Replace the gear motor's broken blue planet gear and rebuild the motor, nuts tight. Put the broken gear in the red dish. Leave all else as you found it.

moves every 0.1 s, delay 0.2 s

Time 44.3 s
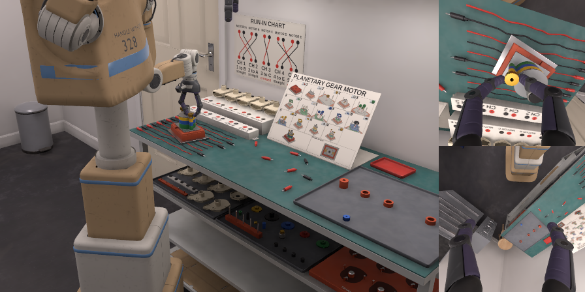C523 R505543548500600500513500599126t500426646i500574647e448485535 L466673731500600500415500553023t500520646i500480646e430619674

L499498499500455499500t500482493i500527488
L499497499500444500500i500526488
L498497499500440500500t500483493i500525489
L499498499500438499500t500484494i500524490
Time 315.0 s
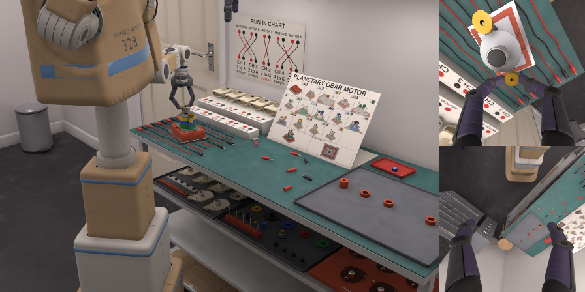C523 R505543548500600500514500599126t500426646i500574647e448485535 L456673752500600500400500507019t500518645i500482646e436615687

Lt500485494i500522491
Li500521491
Lt500486494
Li500520492
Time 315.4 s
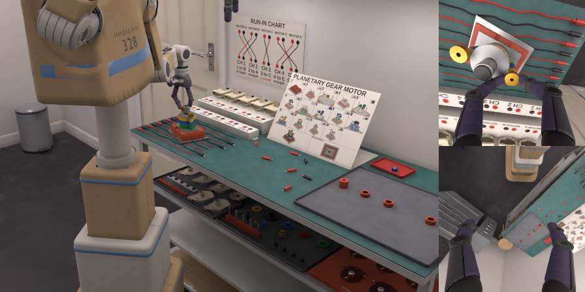C523 R505543548500600500514500599126t500426646i500574647e448485535 L456673752500600500418500558020t500519645i500482646e437615688

L499498499500500500500
hold
hold
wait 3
L499498499500499500500t500493498i500511497
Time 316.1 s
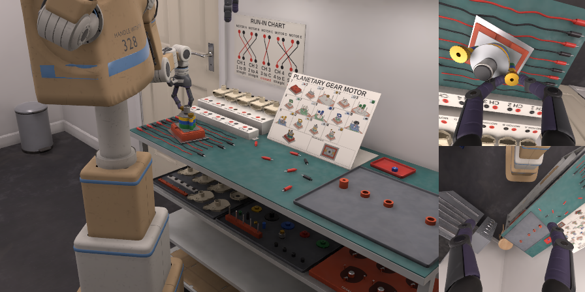C523 R505543548500600500514500599126t500426646i500574647e448485535 L456673752500600500418500557020t500519645i500482646e437615689

L499498499500496500500t500501500i500501500
L499498499500485500500t500502500i500498500
L499498499500471500500t500503500i500497500
L498499499500455500500
L498498499500444499500
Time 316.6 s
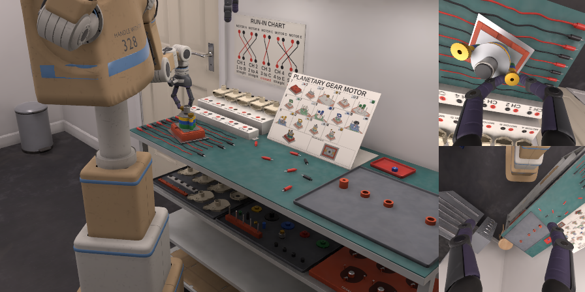C523 R505543548500600500514500599126t500426646i500574647e448485535 L456673752500600500413500550023t500521646i500481646e437615688

L498498498500439499500i500499500
L499498498500438500500t500501500i500498500
L499499499500439500500
L499498499500439500500
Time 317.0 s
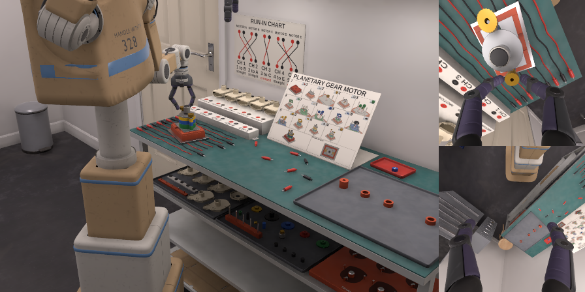C523 R505543548500600500514500599126t500426646i500574647e448485535 L456673752501600500403501477027t500523646i500479646e436616687

L498498499500438500500t500501500
L498498499500443500500
L499499499500464500500
L499498499501486500500
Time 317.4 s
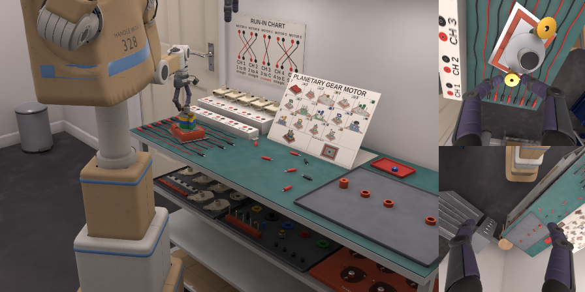C523 R505543548500600500514500599126t500426646i500574647e448485535 L456673751500600500457500410030t500524646i500477646e435616687

hold
hold
L499499499
hold
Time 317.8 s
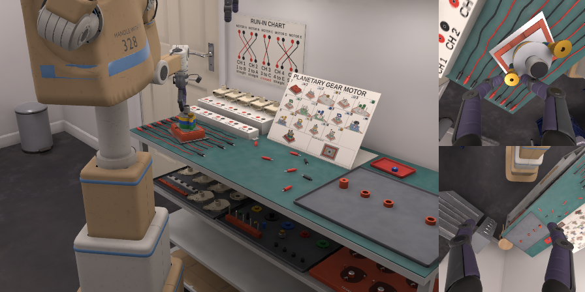C523 R505543548500600500514500599126t500426646i500574647e448485535 L455673751500600500488500401031t500524646i500477646e435616687

hold
hold
hold
hold
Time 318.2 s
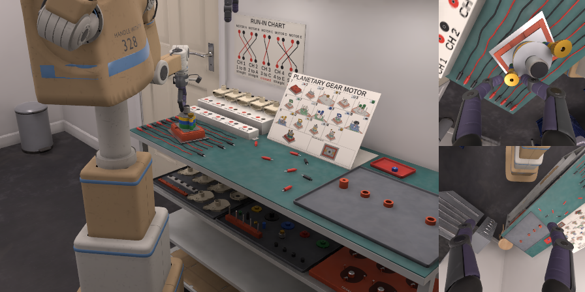C523 R505543548500600500514500599126t500426646i500574647e448485535 L455673751500600500488500401031t500524646i500477646e435616687

hold
L499499499500501500500t500496500i500504500
Li500505500
L499498499499501500500t500496500
L499498499500504500500t500497499i500505498
L499498499500516500500t500488496i500518493
L498498499500530500500t500480492i500529486
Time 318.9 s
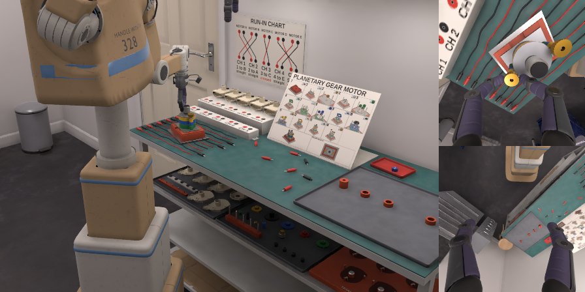C523 R505543548500600500514500599126t500426646i500574647e448485535 L455673751500600500487500401024t500520646i500480647e435615688

L499498499500545500500t500480491i500531485
L499498499500555500500i500530486
L499498499500561500500t500483493i500527488
L499498499500561500500t500484493i500525489
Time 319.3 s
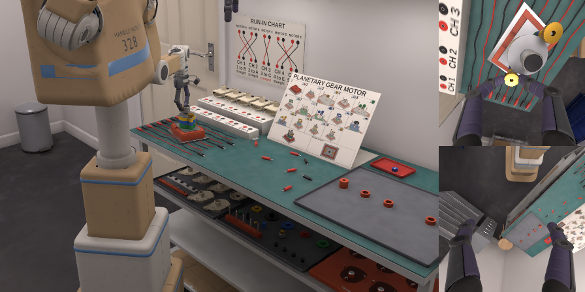C523 R505543548500600500514500599126t500426646i500574647e448485535 L455673751500600500450500414019t500518645i500482646e435616687

L499498499500561500500t500485494i500523490
L499498500499562500500t500486495i500522491
L500498500499562500500
L500498499500558500500t500487495i500521492
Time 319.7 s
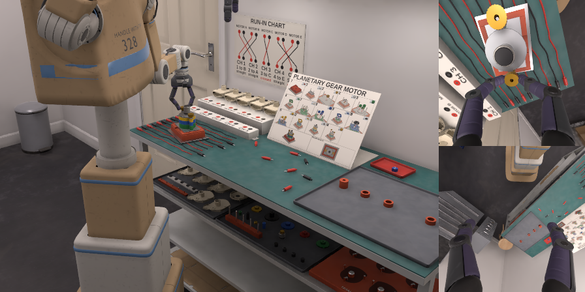C523 R505543548500600500514500599126t500426646i500574647e448484535 L456673751500600500401500484020t500518645i500482646e436616687

L499498499500538500500i500520492
Lt500487495i500519493
Lt500488495i500518493
Lt500489496i500517494
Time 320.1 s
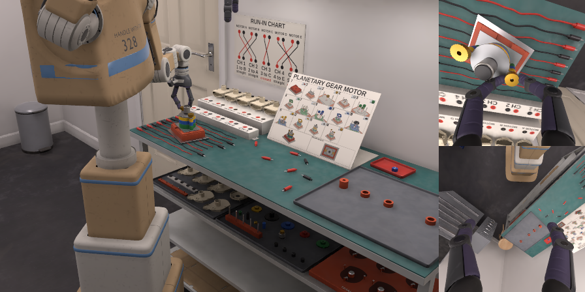C523 R505543548500600500514500599126t500426646i500574647e448485535 L456673752500600500418500557020t500519646i500482646e437615689

L499498499500500499500i500516494
hold
Lt500490496
Li500515494
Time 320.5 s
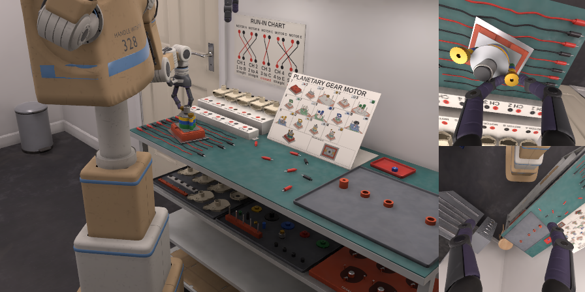C523 R505543548500600500514500599126t500426646i500574647e448485535 L456673752500600500419500558020t500519646i500482646e437615689

Li500515495
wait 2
L499499499t500493498i500510497
L499499499500497500500t500499500i500502500
L499499499500485500500t500502500i500498500
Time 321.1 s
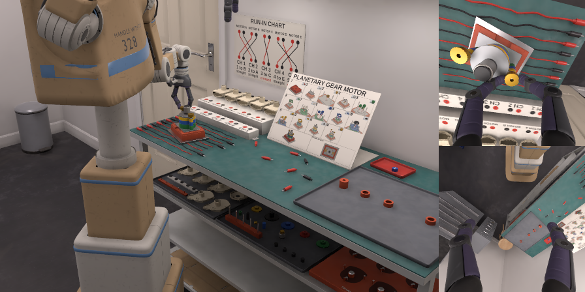C523 R505543548500600500514500599126t500426646i500574647e448485535 L456673752500600500419501558020t500519646i500482646e437615689

L499499499500470500500t500504500i500496500
L498499499500454500500
L498498499500444500500
L498498499501440500500
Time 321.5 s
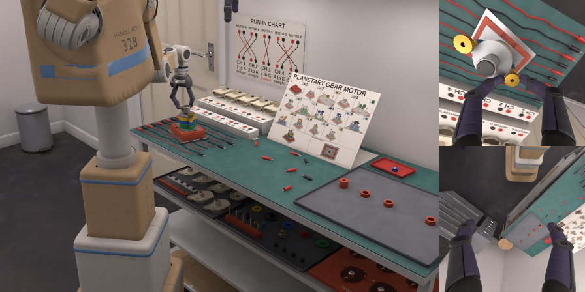C523 R505543548500600500514500599126t500426646i500574647e448485535 L456673751500600499405500532027t500522646i500479647e437615688

L499498499500438500500i500499500
L499498499500438500500
L499498499500438500500t500501500
L498498499501438500500
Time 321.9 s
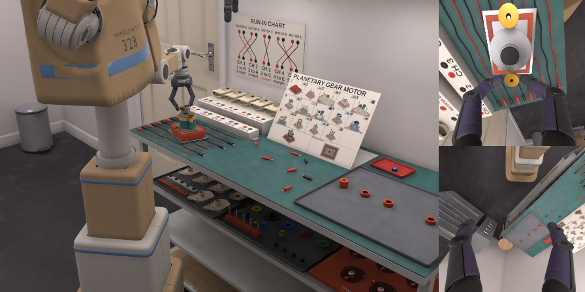C523 R505543548500600500514500599126t500426646i500574647e448485535 L456673751500600499415500448029t500523646i500477647e436616687

L498498499501442500500
L499498499500465500500
L499499499500486500500
hold
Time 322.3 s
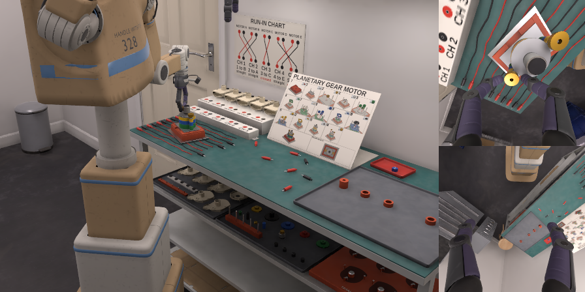C523 R505543548500600500514500599126t500426646i500574647e448485535 L455673751500600500482500402031t500524646i500477647e435616687

hold
L499498499
hold
hold
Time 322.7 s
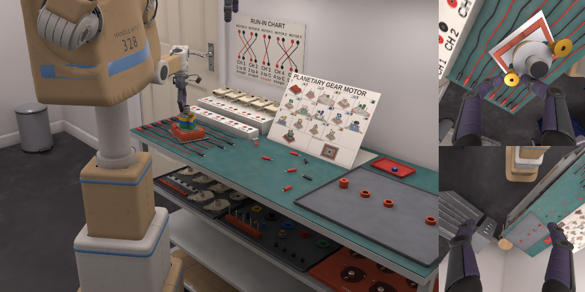C523 R505543548500600500514500599126t500426646i500574647e448485535 L455673751500600500487500401031t500524646i500477647e435615687

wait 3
L499498499t500495500i500505500
L499497499500501499500
Lt500498500i500501500
L499498499500504500500t500494498i500510497
